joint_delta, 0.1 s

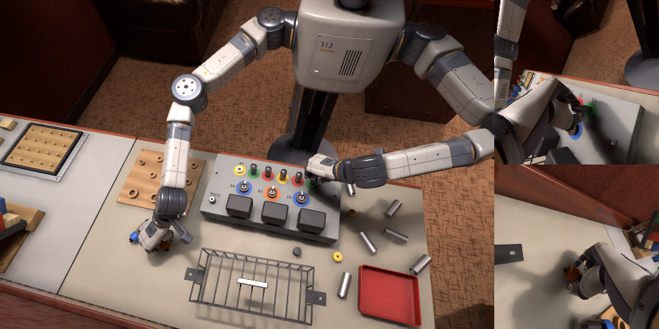R joints 80 38 -94 48 57 -57 64, 744 -439 15, -1 -1 -100, 77 -64 0, 25, tips 15 19 124, 15 75 126, 6 43 74, -10 40 66, -21 39 60. L joints 92 30 -99 99 124 -58 -75, 455 -4 106, 12 -12 -99, 62 79 -2, 5, tips 15 -33 123, 15 -62 125, 7 -45 64, -10 -43 56, -22 -42 51. Torso joints 662. Base. Camera 837 -103 854, -45 -14 -88, -23 97 -4

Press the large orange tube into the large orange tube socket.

R496494501489501505496501t500500500i500500500m499500500r500500500l500500499 L482495492491489506492495t506466483i508535481m500500500r500500499l500500500 B500500500
